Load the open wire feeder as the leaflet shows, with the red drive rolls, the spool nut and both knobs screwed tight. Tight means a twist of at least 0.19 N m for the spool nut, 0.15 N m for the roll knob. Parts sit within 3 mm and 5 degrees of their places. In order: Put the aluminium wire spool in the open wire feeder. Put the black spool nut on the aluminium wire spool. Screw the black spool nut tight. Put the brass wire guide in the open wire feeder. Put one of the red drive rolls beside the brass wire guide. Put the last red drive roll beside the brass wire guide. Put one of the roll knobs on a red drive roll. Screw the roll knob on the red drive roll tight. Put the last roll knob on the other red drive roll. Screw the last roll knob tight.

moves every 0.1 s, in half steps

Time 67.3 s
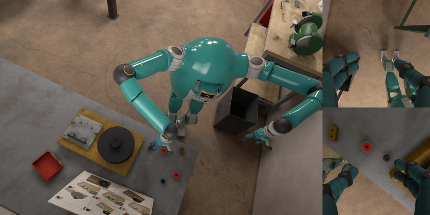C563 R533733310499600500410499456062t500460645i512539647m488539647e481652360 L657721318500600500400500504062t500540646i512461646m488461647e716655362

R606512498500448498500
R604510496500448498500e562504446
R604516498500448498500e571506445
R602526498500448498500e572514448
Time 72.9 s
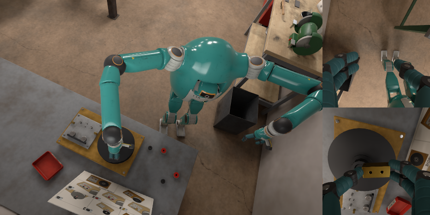C563 R471720301500600500484500401043t500470645i512529647m488530646e469655376 L657722318500600500400500504062t500540646i512461646m488461647e716655362

R417492520502504500500
R436514517500504502500
R466528508500504502500
R489530502500504500500
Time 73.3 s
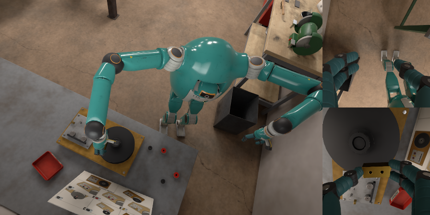C563 R457722305500600500481500402043t500470645i512529647m488530646e467657378 L657722318500600500400500504062t500540646i512461646m488461647e716655362

R500520500
hold
R500498500500500502500
hold
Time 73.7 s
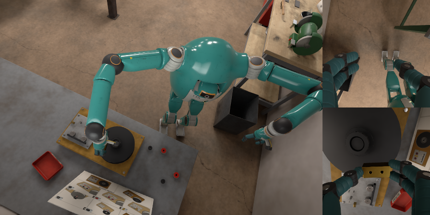C563 R457724305500600500480500402043t500470645i512529647m488530646e467658378 L657722318500600500400500504062t500540646i512461646m488461647e716655362

hold
B500499499
B499495489
B498488472
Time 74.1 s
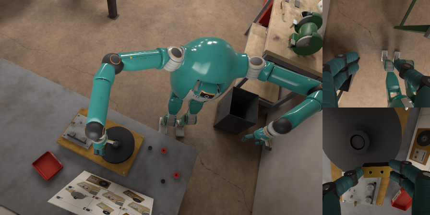C563 R455724307499600500479500402043t500470645i512529647m488530646e466658380 L655722317500600500400500505062t500540646i512461646m488461647e715655361

B496480455
B495475446
B495475446
B496480455
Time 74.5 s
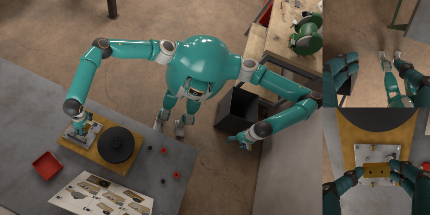C563 R429724332500600500464500407043t500470645i512529647m488530646e451658403 L628721312500600500402500520062t500540646i512461646m488461647e694655346

B497487471
R509496497500500500500
hold
hold
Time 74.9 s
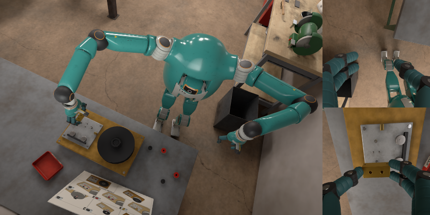C563 R422724342500600500459500409043t500470645i512529647m488530646e447658411 L620722312500600500403500525062t500540646i512461646m488461647e687655342

hold
hold
hold
hold
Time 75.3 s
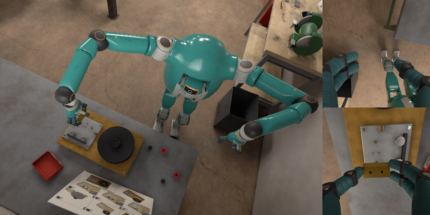C563 R422724341500600500459500409043t500470645i512529647m488530646e447658411 L620722312500600500403500525062t500540646i512461646m488461647e687655342

R500498500
hold
hold
R500516500
